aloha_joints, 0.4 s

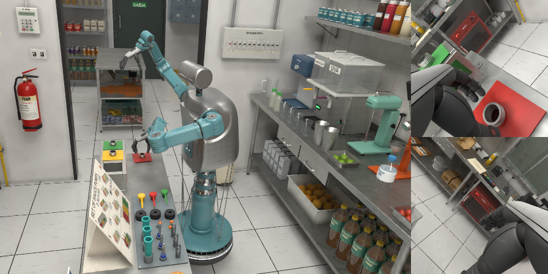R joints 148 70 -81 95 -84 110 -154, 403 -408 487, 0 0 -100, 100 0 0, 96, tips 15 -12 123, 21 106 124, 4 106 125. L joints 82 -1 -97 107 35 -91 93, 391 -112 50, 0 0 -100, -96 29 0, 55, tips 15 -12 125, 24 -82 126, 6 -82 125. Torso joints 263. Base. Camera 731 1739 1039, -34 -84 -42, -94 34 8
[1.431, -0.026, -1.697, 1.867, 0.602, -1.584, 1.628, 0.57, 0.015, -0.012, 0.125, 0.024, -0.082, 0.126, 0.006, -0.082, 0.125, 2.592, 1.216, -1.413, 1.651, -1.463, 1.921, -2.681, 1.00, 0.015, -0.012, 0.123, 0.021, 0.106, 0.124, 0.004, 0.106, 0.125, 0.263, 0.000, 0.000, 0.000]

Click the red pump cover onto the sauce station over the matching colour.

[1.396, -0.023, -1.731, 1.841, 0.560, -1.546, 1.626, 0.46, 0.015, -0.018, 0.125, 0.024, -0.077, 0.126, 0.006, -0.077, 0.125, 2.592, 1.216, -1.413, 1.651, -1.463, 1.922, -2.682, 1.00, 0.015, -0.012, 0.123, 0.021, 0.106, 0.124, 0.004, 0.106, 0.125, 0.263, 0.000, 0.000, 0.000]
